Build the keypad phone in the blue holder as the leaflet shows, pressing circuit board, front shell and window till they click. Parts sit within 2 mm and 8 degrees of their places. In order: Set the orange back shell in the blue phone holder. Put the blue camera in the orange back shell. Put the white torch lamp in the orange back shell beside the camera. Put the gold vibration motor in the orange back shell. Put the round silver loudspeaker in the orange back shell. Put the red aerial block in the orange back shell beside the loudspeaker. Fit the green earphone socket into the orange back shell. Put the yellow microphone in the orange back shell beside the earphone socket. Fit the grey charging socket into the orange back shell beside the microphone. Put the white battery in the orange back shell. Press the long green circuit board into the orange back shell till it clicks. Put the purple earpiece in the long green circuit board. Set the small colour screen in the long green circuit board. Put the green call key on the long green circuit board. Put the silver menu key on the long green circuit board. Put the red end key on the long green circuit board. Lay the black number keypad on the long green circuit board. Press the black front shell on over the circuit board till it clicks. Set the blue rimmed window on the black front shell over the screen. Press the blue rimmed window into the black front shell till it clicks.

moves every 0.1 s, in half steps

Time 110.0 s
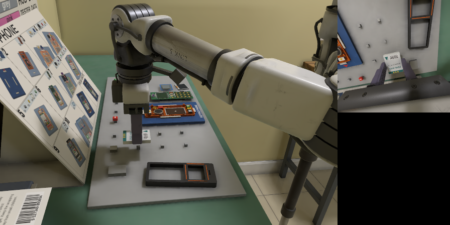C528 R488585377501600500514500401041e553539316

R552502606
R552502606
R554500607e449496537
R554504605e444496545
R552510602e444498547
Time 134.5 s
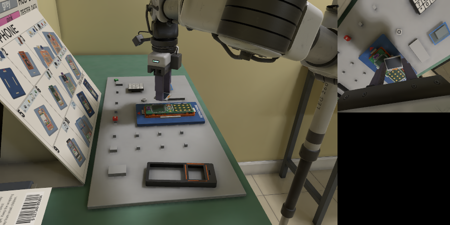C528 R499585424501600500526500597043e531516342

R484514453500422500500e517520468
R487516465500442500500e514510479
R492512479498464500500
R495508488498480500500
R500504496500492500500
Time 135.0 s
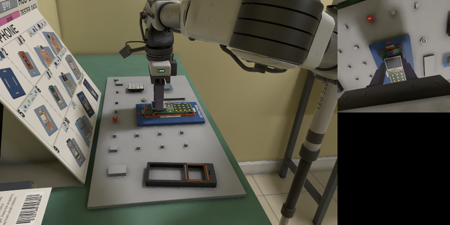C528 R497588418501600499487501599043e534518337

hold
R500498500
hold
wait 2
R500504500
R500508500500500502500
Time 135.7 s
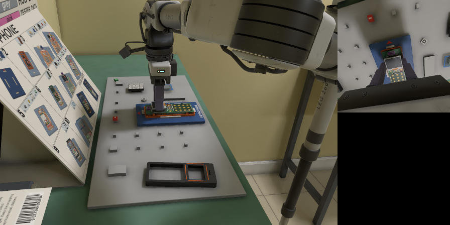C528 R497588418501600500487500599043e534519337

R500508500
R500506500
R500506500
hold
hold
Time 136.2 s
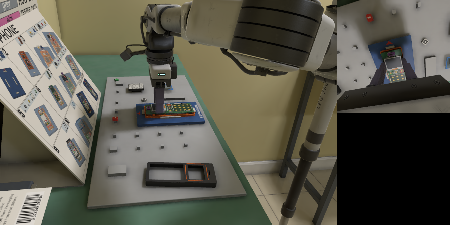C528 R497590418500600500487500599043e534519336

hold
R500500500500500500503
hold
hold
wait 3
R500492500
